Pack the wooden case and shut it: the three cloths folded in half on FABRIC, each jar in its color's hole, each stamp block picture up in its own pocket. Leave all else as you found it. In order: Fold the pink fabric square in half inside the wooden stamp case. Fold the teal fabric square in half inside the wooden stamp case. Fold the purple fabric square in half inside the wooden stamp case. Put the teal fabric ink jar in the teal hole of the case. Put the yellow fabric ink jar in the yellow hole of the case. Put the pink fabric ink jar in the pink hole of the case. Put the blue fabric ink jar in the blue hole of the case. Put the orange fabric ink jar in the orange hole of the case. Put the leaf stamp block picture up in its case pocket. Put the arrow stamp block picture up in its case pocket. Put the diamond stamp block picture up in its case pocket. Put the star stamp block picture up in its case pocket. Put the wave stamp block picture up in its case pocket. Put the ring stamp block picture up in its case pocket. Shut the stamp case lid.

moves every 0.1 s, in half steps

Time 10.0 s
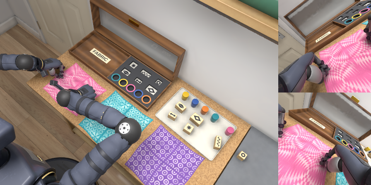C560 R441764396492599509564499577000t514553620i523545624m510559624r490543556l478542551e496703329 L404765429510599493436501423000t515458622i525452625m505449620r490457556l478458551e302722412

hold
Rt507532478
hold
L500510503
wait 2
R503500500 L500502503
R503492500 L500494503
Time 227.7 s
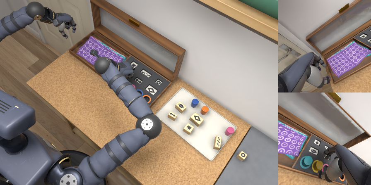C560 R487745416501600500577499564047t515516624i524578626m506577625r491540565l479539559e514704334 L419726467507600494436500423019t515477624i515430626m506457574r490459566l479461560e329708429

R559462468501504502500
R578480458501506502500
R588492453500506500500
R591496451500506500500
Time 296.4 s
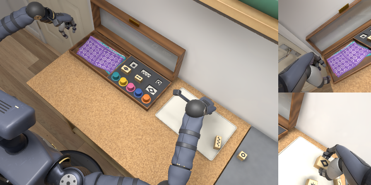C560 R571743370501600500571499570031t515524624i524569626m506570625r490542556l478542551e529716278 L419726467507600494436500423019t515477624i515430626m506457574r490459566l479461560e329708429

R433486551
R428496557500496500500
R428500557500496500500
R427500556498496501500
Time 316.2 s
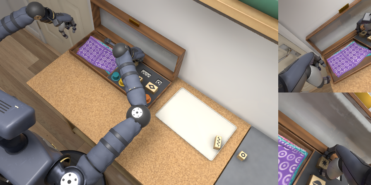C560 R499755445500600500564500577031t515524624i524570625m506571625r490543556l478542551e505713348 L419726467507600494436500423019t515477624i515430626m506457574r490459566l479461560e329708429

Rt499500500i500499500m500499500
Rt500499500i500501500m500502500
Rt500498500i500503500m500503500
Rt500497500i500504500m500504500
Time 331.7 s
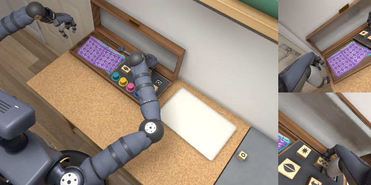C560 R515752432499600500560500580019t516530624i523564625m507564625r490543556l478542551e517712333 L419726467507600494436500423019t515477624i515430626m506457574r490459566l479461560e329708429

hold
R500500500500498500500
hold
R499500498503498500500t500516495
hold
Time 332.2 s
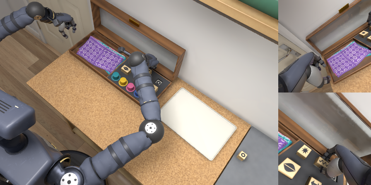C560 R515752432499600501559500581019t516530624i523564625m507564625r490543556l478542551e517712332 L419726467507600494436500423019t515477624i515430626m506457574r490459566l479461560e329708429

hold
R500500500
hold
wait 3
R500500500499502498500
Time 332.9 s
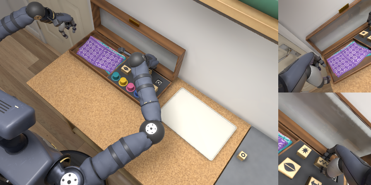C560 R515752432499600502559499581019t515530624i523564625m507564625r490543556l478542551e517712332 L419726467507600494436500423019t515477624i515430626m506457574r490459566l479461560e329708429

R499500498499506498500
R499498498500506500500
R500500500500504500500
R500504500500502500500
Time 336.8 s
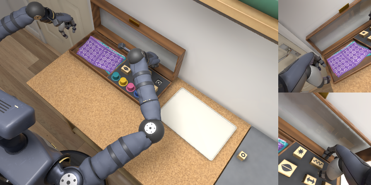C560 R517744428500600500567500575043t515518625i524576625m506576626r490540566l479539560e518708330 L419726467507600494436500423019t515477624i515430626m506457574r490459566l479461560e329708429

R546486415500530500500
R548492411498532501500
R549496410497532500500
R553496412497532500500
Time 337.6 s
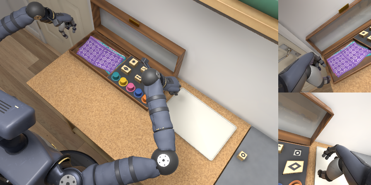C560 R540741391500600501593500536043t515518625i524576625m506576626r490540566l479539560e528708302 L419726467507600494436500423019t515477624i515430626m506457574r490459566l479461560e329708429

R574502429497532500500
R578502431497532500500
R577504433500532500500e502500460
R577504433500532500500e502502466
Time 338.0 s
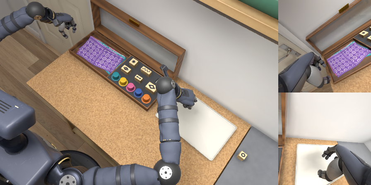C560 R555742378499600500599501516043t515518625i524576625m506576626r490540566l479539560e529709293 L419726467507600494436500423019t515477624i515430626m506457574r490459566l479461560e329708429

R577502433499532498500
R579504432499532498500
R579504435500532500500
R577504433500534500500
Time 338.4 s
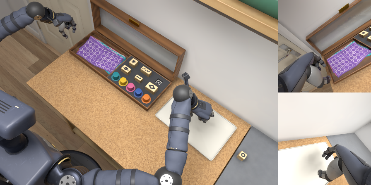C560 R574743362499600501599501489043t515518625i524576625m506576626r490540566l479539560e529711288 L419726467507600494436500423019t515477624i515430626m506457574r490459566l479461560e329708429

R577504433499534498500
R579504432499532498500
R579504435499532498500
R579504435499532498500
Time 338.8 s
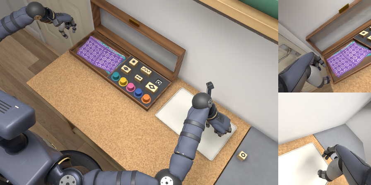C560 R590744348499600500594501465043t515518625i524576625m506576626r490540566l479539560e529712286 L419726467507600494436500423019t515477624i515430626m506457574r490459566l479461560e329708429

R577502436500532500500
R577502433500532500500
R577504433499532498500
R572506440499530498500
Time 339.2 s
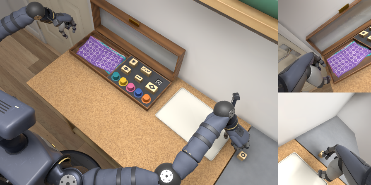C560 R605744336499600500585501447043t515518625i524576625m506576626r490540566l479539560e529712292 L419726467507600494436500423019t515477624i515430626m506457574r490459566l479461560e329708429

R561506451499524498500
R548508461499520498500
R529520475499512498500
R514532489499506498500
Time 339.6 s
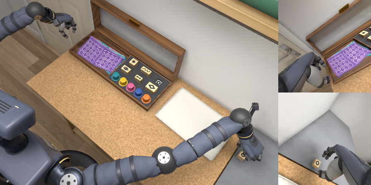C560 R617747325498600500574501432043t515518625i524576625m506576626r490540566l479539560e528712306 L419726467507600494436500423019t515477624i515430626m506457574r490459566l479461560e329708429

R508532497
R503526500
hold
R498504501
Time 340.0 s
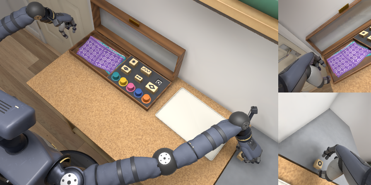C560 R618752325499600500573501432043t515518625i524576625m506576626r490540566l479539560e528715305 L420726467507600494436500423019t515477624i515430626m506457574r490459566l479461560e329708429

hold
hold
hold
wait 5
R503502500500500497500
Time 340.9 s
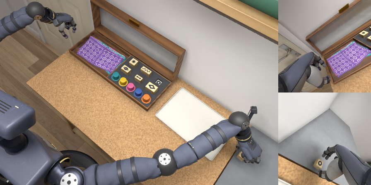C560 R618752325499600500573500432043t515518625i524576625m506576626r490540566l479539560e529715305 L419726467507600494436500423019t515477624i515430626m506457574r490459566l479461560e329708429

R506508501
R507514500500498500500
R506516501500498500500
R503518500
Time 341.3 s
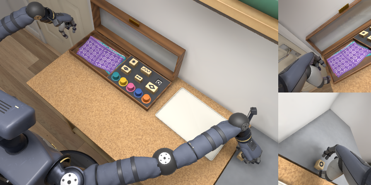C560 R620755325500600500574500432043t515518625i524576625m506576626r490540566l479539560e529716305 L420726467507600494436500423019t515477624i515430626m506457574r490459566l479461560e329708429

R500520500
R502522499
R502518499
R500510500
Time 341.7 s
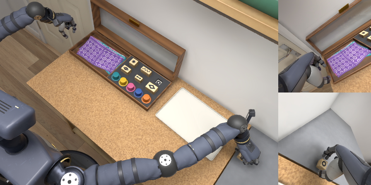C560 R620759325500600500574500432043t515518625i524576625m506576626r490540566l479539560e529718304 L420726467507600494436500423019t515477624i515430626m506457574r490459566l479461560e329708429

hold
hold
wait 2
Rt500506500i500495500m500495500
hold
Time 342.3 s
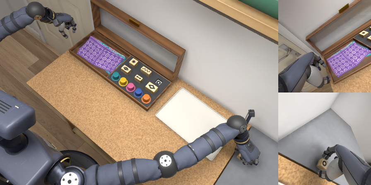C560 R620760325500600500574500432041t515519625i524575625m506575626r490540566l479539560e529718304 L419726467507600494436500423019t515477624i515430626m506457574r490459566l479461560e329708429

Rt500506500m500495500
Rt500505500i500495500m500494500
Rt500505500m500495500
Rt500505500i500495500m500494500
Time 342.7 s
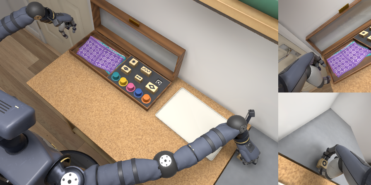C560 R620760325500600500574500432028t515525625i524569625m506568626r490540566l479539560e529718304 L419726467507600494436500423019t515477624i515430626m506457574r490459566l479461560e329708429

Rt499500500i500495500m500497500
Ri500498500m500500499
Rt500508498i499498499m500496498l500500499
Rt502516496i499497499m500494498r500500497l501500497
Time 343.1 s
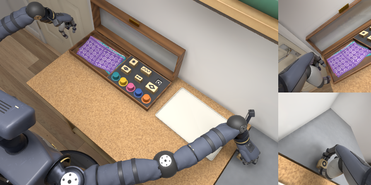C560 R620760325500600500574500432026t515525625i524566625m506566625r490540566l479539560e529718304 L419726467507600494436500423019t515477624i515430626m506457574r490459566l479461560e329708429

Rt502521494i499494498m500491497
Rt502518495i499493498r500500497
Ri499492498r500500497l501500497
Rm499490496
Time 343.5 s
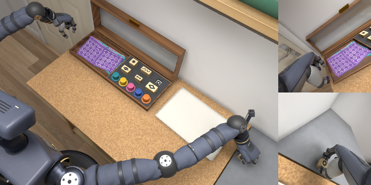C560 R620760325500600500574500432023t515528624i524566625m507566625r490540562l479539556e529718304 L419726467507600494436500423019t515477624i515430626m506457574r490459566l479461560e329708429

Rr500500497
Rr500500497l500500498
hold
Rm500491497r500501497l500501498
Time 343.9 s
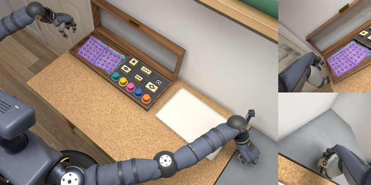C560 R620760325500600500574500432023t515528624i524566625m506566625r491540559l479539553e529718304 L419726467507600494436500423019t515477624i515430626m506457574r490459566l479461560e329708429

hold
R498494501
R498482501m499491497r499501499l500501499
R498466501
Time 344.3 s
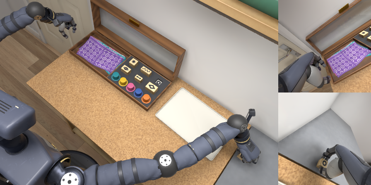C560 R620757325500600500574500432023t515528624i524566625m506566625r490541557l479540552e529718304 L420726467507600494436500423019t515477624i515430626m506457574r490459566l479461560e329708429

R497452502
R494442505500498500500r500501499l500501499
R487436510500496500500
R479446519500492500500
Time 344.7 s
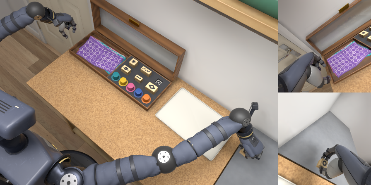C560 R618745327500600500575500434023t515528624i524566625m506566625r490542556l478542551e528712306 L419726467507600494436500423019t515477624i515430626m506457574r490459566l479461560e329708429

R466468528500484500500
R455486534500480500500
R448492540501478502500
R438496550501472502500
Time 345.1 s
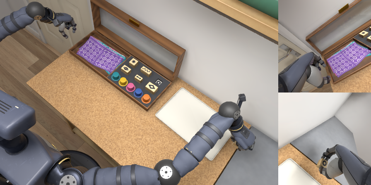C560 R610742333501600500583500444023t515528624i524566625m506566625r490542556l478542551e529711294 L420726467507600494436500423019t515477624i515430626m506457574r490459566l479461560e329708429

R426498559501466502500
R423498561500464500500
R423498561501466502500e499496476
R425498560500466503500
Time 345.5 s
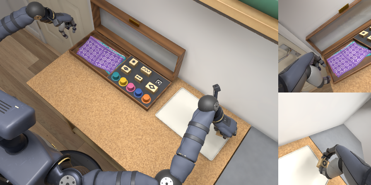C560 R592741347501600500595499469023t515528624i524566625m506566625r490542556l478542551e529711286 L420726467507600494436500423019t515477624i515430626m506457574r490459566l479461560e329708429

R425498563500464503500
R425498563501464502500
R425498560501466502500
R425496560501466502500
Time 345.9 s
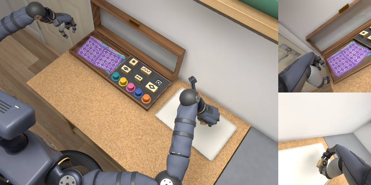C560 R578741358500600500600500491023t515528624i524566625m506566625r490542556l478542551e529711285 L419726467507600494436500423019t515477624i515430626m506457574r490459566l479461560e329708429

R426496561500466500500
R426498561500466500500
R429500562501466502500
R433500561501466502500e498490524
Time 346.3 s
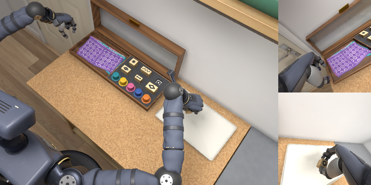C560 R560741373500600500598500520023t515528624i524566625m506566625r490542556l478542551e529710288 L419726467507600494436500423019t515477624i515430626m506457574r490459566l479461560e329708429

R436500559498468501500e498488527
R438498560500468500500e497490530
R440500560501468502500
R445500560501468502500
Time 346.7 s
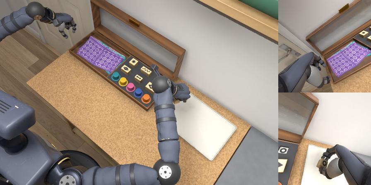C560 R547741386500600500591500542023t516528624i524566625m506566625r490542556l478542551e529708295 L419726467507600494436500423019t515477624i515430626m506457574r490459566l479461560e329708429

R448500560500468500500
R448500560500470500500
R448500560500470500500
R446500558501470502500t500517495i499492498r500501500
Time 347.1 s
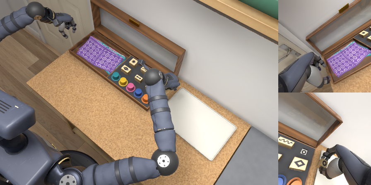C560 R536741399500600499579500562023t515528624i524566625m506566625r490542556l478542551e527707303 L419726467507600494436500423019t515477624i515430626m506457574r490459566l479461560e329708429

R449500559501470502500
R453500561502470499500
R468502560502476499500
R492506556500486500500
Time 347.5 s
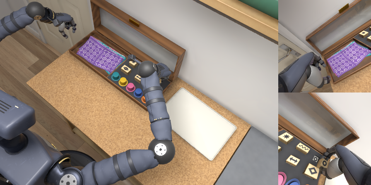C560 R527741411500600500566500576023t515528624i524566625m506566625r490543556l478542551e525707313 L419726467507600494436500423019t515477624i515430626m506457574r490459566l479461560e329708429

R514510547501492502500
R519516535
R516524521
R508526511
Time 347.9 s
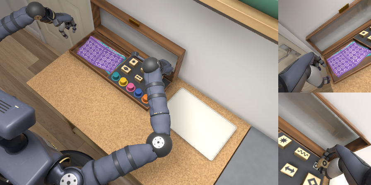C560 R531744418499600500564501577023t515528624i524566625m506566625r490543556l478542551e523709319 L420726467507600494436500423019t515477624i515430626m506457574r490459566l479461560e329708429

R502526503
R500524500
R502518499
hold
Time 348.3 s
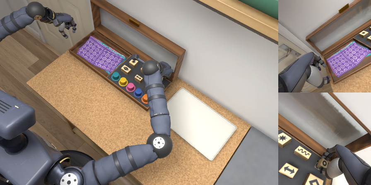C560 R531750419500600500564500577023t515528624i524566625m506566625r490543556l478542551e524712319 L420726467507600494436500423019t515477624i515430626m506457574r490459566l479461560e329708429

R500502500
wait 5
R500502500
hold
R502504499
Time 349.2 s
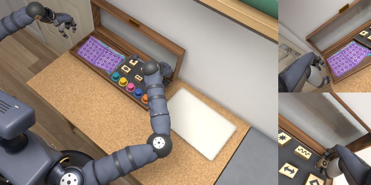C560 R531750419500600500564500577023t515528624i524566625m506566625r490543556l478542551e524712319 L419726467507600494436500423019t515477624i515430626m506457574r490459566l479461560e329708429

R502504499
R502504499
R500504500
R500504500t502517495
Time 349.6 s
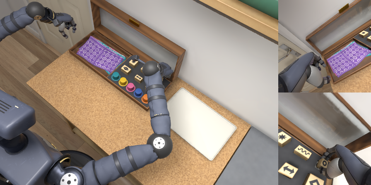C560 R531751419500600500564500577023t515528624i524566625m506566625r490543556l478542551e524712319 L419726467507600494436500423019t515477624i515430626m506457574r490459566l479461560e329708429

R500504500
R499504498
R499504498
R500502500
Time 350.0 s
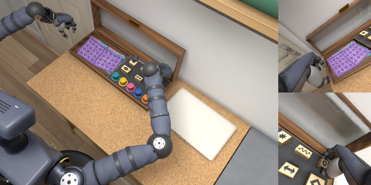C560 R531752418500600500564500577023t515528624i524566625m506566625r490543556l478542551e524713319 L419726467507600494436500423019t515477624i515430626m506457574r490459566l479461560e329708429

hold
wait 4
R500500500500498500500
hold
R500502500
